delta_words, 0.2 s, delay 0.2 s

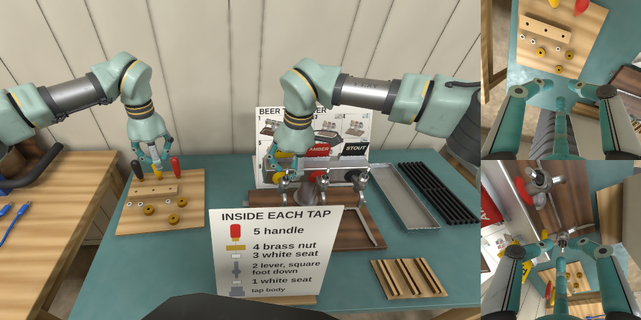R 127 424 431, 2 100 4, -72 4 -69, 29, tips 0 -23 147, 19 11 147, -20 11 147. L -229 428 469, 0 100 0, 59 0 80, 28, tips 0 22 146, 19 -11 147, -19 -11 147. Base. Head 8 42. Camera 668, 0 67 74, 100 0 0

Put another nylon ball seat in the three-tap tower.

R right 36 up 65 near 36 tipaway 0 open 6t500498500i503502500m497502500 L right 0 open 1t500501500i501500500m500500500 B500500500 E501500
